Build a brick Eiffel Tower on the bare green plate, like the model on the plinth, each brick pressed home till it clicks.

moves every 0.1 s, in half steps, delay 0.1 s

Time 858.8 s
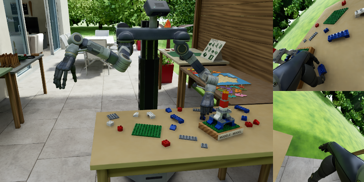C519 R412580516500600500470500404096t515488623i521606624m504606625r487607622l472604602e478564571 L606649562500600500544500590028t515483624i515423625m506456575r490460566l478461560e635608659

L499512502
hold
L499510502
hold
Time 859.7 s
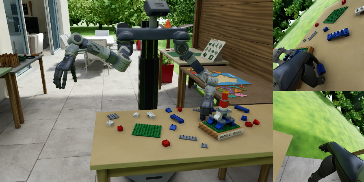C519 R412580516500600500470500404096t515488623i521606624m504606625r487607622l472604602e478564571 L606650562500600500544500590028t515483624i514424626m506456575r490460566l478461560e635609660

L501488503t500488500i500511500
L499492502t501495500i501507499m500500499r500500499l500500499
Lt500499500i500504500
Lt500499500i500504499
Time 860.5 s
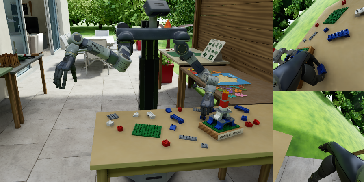C519 R412580516500600500470500404096t515488623i521606624m504606625r487607622l472604602e478564571 L606649562500600500544500590016t515476624i515434625m506456571r490460563l479461557e635608659

Lt501485497m500500497r500500497l501499498
Lm500500497l501499498
Li502514496m500500497r500500497l500499498
hold
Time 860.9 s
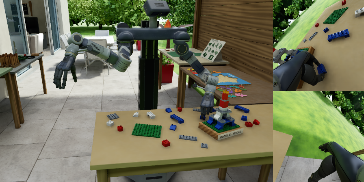C519 R412580516500600500470500404096t515488623i521606624m504606625r487607622l472604602e478564571 L606648562500600500544500590015t515476624i515434625m506456568r490460560l479460554e635608659

Lm500500497r500499497l500500498
hold
Lm500500497l500499498
hold
L499496502m500499498r499499499
L499478502
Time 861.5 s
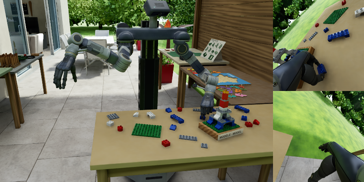C519 R412580516500600500470500404096t515488623i521606624m504606625r487607622l472604602e478564571 L606648562500600500544500590015t515476624i515434625m507456564r490459557l478459552e635608659

L497458501500498500500e517484489
L479448493r500499499l500500499e519482475
L455448482500496500500e513486458
L429464473500492500500e500496441
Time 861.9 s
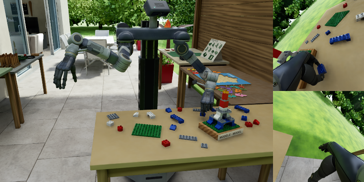C519 R412580516500600500470500404096t515488623i521606624m504606625r487607622l472604602e478564571 L603640561500600500543500590016t515476624i515434625m507455563r490458556l478458551e638605654

L411484464500490500500e489502430
L403494462500490500500e479506422
L403496462498490499500e471504420
L403498462498490499500e465500418
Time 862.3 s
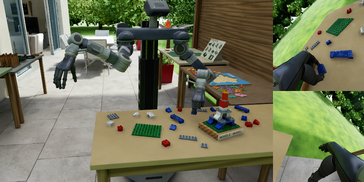C519 R412580516500600500470500404096t515488623i521606624m504606625r487607622l472604602e478564571 L584636553500600500537500593016t515475624i515434625m507455563r490458556l478459551e634606638

L403498462500490500500e460496416
L403496462499490502500e453494416
L403496462497490501500e448490418
L403496462498490499500e441484420
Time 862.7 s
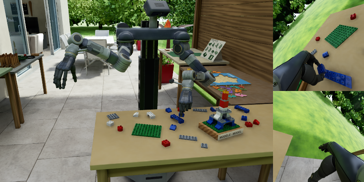C519 R412580516500600500470500404096t515488623i521606624m504606625r487607622l472604602e478564571 L563636544500600501529499596016t515475624i515434625m507455563r490458556l478459551e624604620

L403496462498490499500e435480424
L403496462499492502500e430478429
L405498462499492502500e425476436
L413504465498490499500e426478446
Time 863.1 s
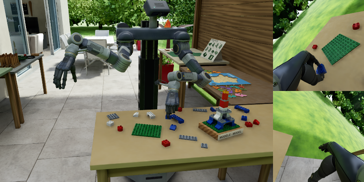C519 R412580516500600500470500404096t515488623i521606624m504606625r487607622l472604602e478564571 L541635535500600501523499597016t515475624i515434625m507455563r490458556l478459551e609599604

L423514471498492499500e431484461
L453526483e455496482
L483534494497498501500e481506500
L499526502
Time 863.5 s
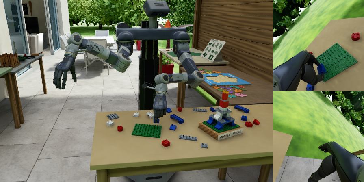C519 R411580516500600500470500404096t515488623i521606624m504606625r487607622l472604602e478564571 L528640530501600500518500598016t515475624i515434625m507455563r490458556l478459551e598598599

L503512503
hold
L501502503
hold
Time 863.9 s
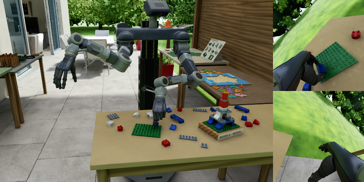C519 R412580516500600500471500404096t515488623i521606624m504606625r487607622l472604602e478564571 L528642530500600500518500598016t515475624i515434625m507455563r490458556l478459551e598599600

hold
Lt502485496r500499500
hold
hold
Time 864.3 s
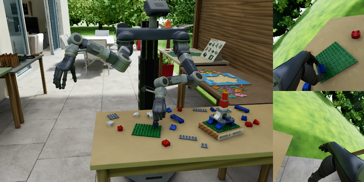C519 R412580516500600500470500404096t515488623i521606624m504606625r487607622l472604602e478564571 L528643530500600500518500598016t515475624i515434625m507455563r490457556l478459551e598599600

hold
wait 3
L504506499500502500500
L507514498
L506516500
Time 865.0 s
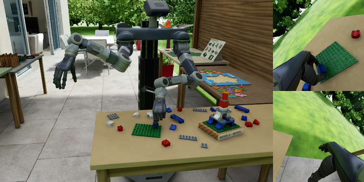C519 R412580516500600500470500404096t515488623i521606624m504606625r487607622l472604602e478564571 L528644529500600500519500598016t516475624i515434625m507455563r490457556l478459551e599599600

L503512503
L501506504
L499502504
L499502502
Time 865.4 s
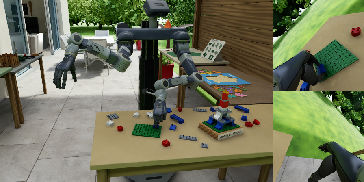C519 R412580516500600500470500404096t515488623i521606624m504606625r487607622l472604602e478564571 L528646530500600500519500598016t516475624i515434625m507455563r490457556l478459551e598600601

hold
L502502501
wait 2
L503504503t502481495i503518494
L502506505t503468489i505530488m500500501r500500501l501500501
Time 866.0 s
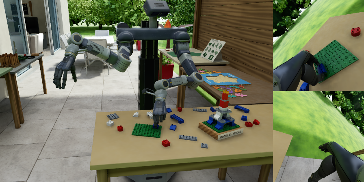C519 R412580516500600500470500404096t515488623i521606624m504606625r487607622l472604602e478564571 L528646529500600500519500598016t516475624i515434625m507455563r490457556l478459551e598600601

L502510505t505459482i508539480
L502514505i507539479
L502518505t505459481i508540479r500500499
L502524505m500499499l500500499
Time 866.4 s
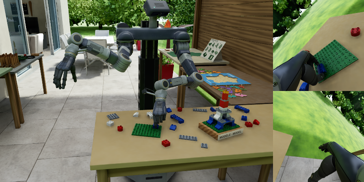C519 R412580516500600500470500404096t515488623i521606624m504606625r487607622l472604602e478564571 L528647530500600499519501598014t515474624i515434625m507455564r490457557l479459552e598600601

L502528505t505460482
L502532505t505461483i508539480
Lt504463484i507538481
L504530506t504466486i507534484
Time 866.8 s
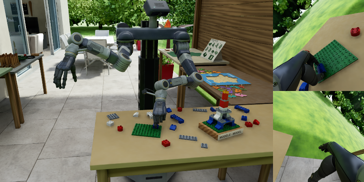C519 R412579517500600500470500404096t515488623i521606624m504606625r487607622l472604602e478564571 L528647530500600498519502598014t515474624i515434625m507454563r490457556l478459551e598601601

L504522506t503473491i505528489
L502516505t502481495i503520494
L502512505t500493499i501507499
L502508505t500501500i500499500
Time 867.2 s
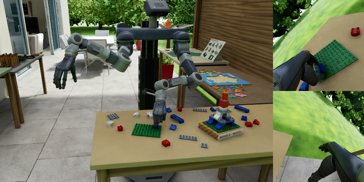C519 R412580516500600500470500404096t515488623i521606624m504606625r487607622l472604602e478564571 L528647530500600499519501598016t515475624i515434625m507455563r490457556l478459551e598601601

L503506503t500501500i500498500
L503502503t500502500i500497500
L502494501t500503500i500497500
L502492501t500508500i500491500m500501505r500501502l500500503
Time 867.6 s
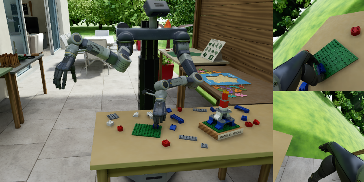C519 R412580516500600500470500404096t515488623i521606624m504606625r487607622l472604602e478564571 L528648530500600500519500598019t515477624i515431625m507455563r490457556l478459551e598601601

Lt500506500i500493500m500502507r500502506l500501503
L501496503m500502507r500501505l501502506
Lm500501507r500501503l500501503
Lr500500502
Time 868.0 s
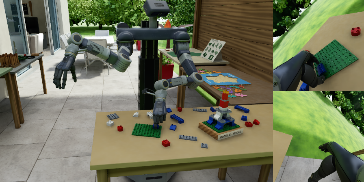C519 R412580516500600500470500404096t515488623i521606624m504606625r487607622l472604602e478564571 L528647530500600500519500598028t515483624i515424625m507457570r490459561l479460555e598600601

Lr500500502l500500502
Lr500500502
Lr500500502
Lt500499501m500500501r500500502l500500502
hold
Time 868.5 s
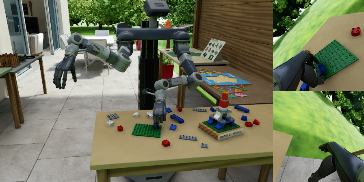C519 R412580516500600500470500404096t515488623i521606624m504606625r487607622l472604602e478564571 L528646530500600500519500598028t515483624i515423625m507457574r490459565l478460559e598600601

Lt500499500r500500502l501500501
Lr500501501
L501496503t500497500i500504500
L499484502t501492499i501508499m500500499
L497470501t500497500i500503500m500499500
L497470503t500491500i500509500e500484487
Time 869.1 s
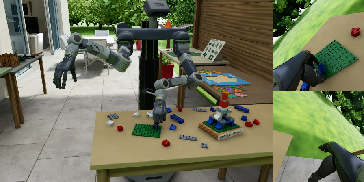C519 R412580516500600500470500404096t515488623i521606624m504606625r487607622l472604602e478564571 L528645530500600500519500598023t515480624i515427625m507457574r490460566l479460559e598600601

L499478504t499491500i500510500
L501488503497498501500t500490500i501512500
Lt500491500i500505500
L503502503496500501500t500497500i500505500
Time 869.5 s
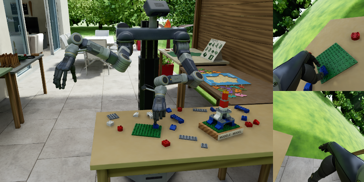C519 R412580516500600500470500404096t515488623i521606624m504606625r487607622l472604602e478564571 L527640530500600499518501598006t515469624i516439625m507456574r490460566l479460559e599598599

L503502503496500501500t500497500i500503500
L503502503496500501500t500495498i501507498
Lt502484494i503517493m500500497r500500498l500500498
L499502502t500498499i500503499m500501500r499500500l500501500
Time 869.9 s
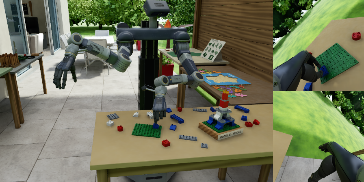C519 R412580516500600500470500404096t515488623i521606624m504606625r487607622l472604602e478564571 L528641530500600496518504598000t515463623i516445624m507456574r490460566l479460559e600599601

Lt501493498i501507498m500501498r500500498l500500499
L501502503t500501501i500500501m500500497r500500497l501500497
L501506503t500498500i500502500m500500497l501500497
L501510503t499504502i499494502m500500502r500500502l500500502
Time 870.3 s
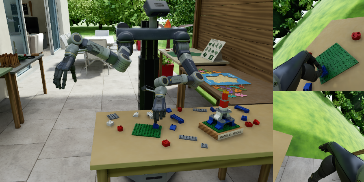C519 R412580516500600500470500404096t515488623i521606624m504606625r487607622l472604602e478564571 L528642530500600496518504598000t515461623i517448624m507456571r490460563l479461557e599600601

L501514503r500499503l500501502
L504520501
L504526501t499504502i499496501r500500501l500500501
L503532503t500505502i500499500
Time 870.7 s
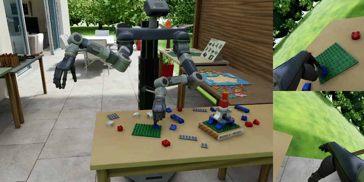C519 R412579517500600500470500404096t515488623i521606624m504606625r487607622l472604602e478564571 L527643529499600495518505598000t514461623i516443626m507457574r490459565l479461558e599600601

L503536503t501506502
L506538502t502507502l500500501
L506536502t503507502
L506524502t503508502
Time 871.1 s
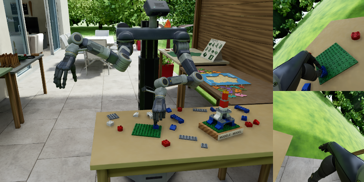C519 R412579517500600500470500404096t515488623i521606624m504606625r487607622l472604602e478564571 L527643530499600495518506598000t513461623i516442625m507457574r490460566l479461559e599600601

L505512504t503508502
L503498503507500498500t503509502
L501484504509500499500t502514502i499496500
L501476504t502522501i499487500
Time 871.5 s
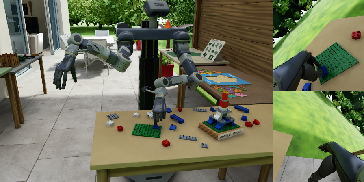C519 R412580516500600500470500404096t515488623i521606624m504606625r487607622l472604602e478564571 L528643529499600498518502598000t516463624i516442625m507457574r490460566l478461560e599600601

L501474504500500500500t499517499i499482500e501484490
Lt498509499
Lt498502499
Lt499499500
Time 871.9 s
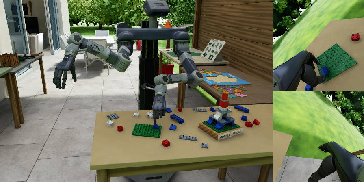C519 R412579516500600500470500404096t515488623i521606624m504606625r487607622l472604602e478563571 L527639530500600500518500598028t516484625i515426626m507457574r490460566l478461560e599597599

L502500501
hold
hold
L510494520500506500500
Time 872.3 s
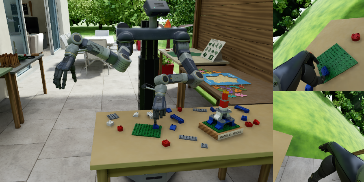C519 R412580516500600500470500404096t515488623i521606624m504606625r487607622l472604602e478564571 L528639530500600500518500598028t515483625i515424625m507457574r490460566l478461560e599597599

L518488538500514500500
L526486558500522500500
L532486573500528500500
L535490580500532500500e564520548
